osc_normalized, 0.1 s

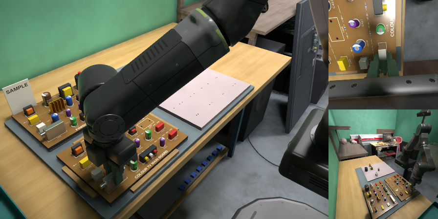R 434 454 818, 0 0 -100, -100 1 0, 14. Camera 112 680 1291, 50 -62 -60, -77 -64 1

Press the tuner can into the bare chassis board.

[0.000, 0.000, 0.000, 0.000, 0.000, 0.000, 0.48]
